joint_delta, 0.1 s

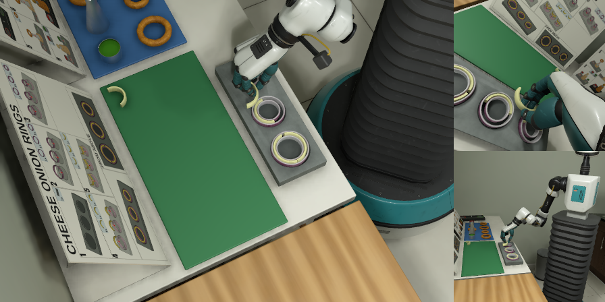R joints -11 20 123 -11 -88 53, 352 -370 876, 0 -1 -100, 68 -73 0, 3, tips 15 37 124, 24 55 125, 6 56 126, -10 43 56, -22 42 51. Torso joints 388. Base. Camera 1035 -208 2065, -40 -13 -91, -32 95 1

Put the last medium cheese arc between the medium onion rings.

R478430528496557361497t501511496i499495498m500494498r500500500l500500500 B500500500
